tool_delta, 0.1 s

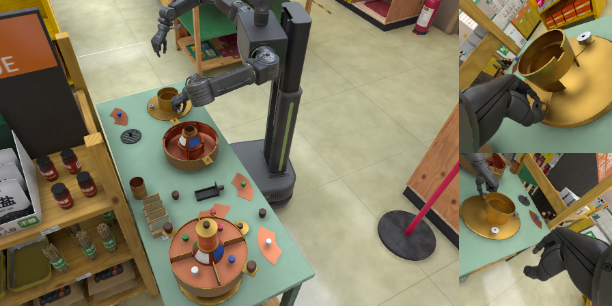R -350 997 1633, 0 100 0, -55 0 -84, 17, tips 13 19 104, 13 60 106, 6 36 62, -8 33 56, -18 33 50. L -241 1137 1337, -2 100 -2, 100 2 0, 10, tips 11 -24 104, 15 -55 105, 6 -37 60, -8 -33 55, -18 -32 49. Base. Camera 1170, 1 74 68, 100 -1 0

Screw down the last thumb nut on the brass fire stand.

R500500500500500500500t500500500i500500500m500500500l500500500 L500500500500500500490t498487497i504513496m500500500r500500500l500500500 B500500500
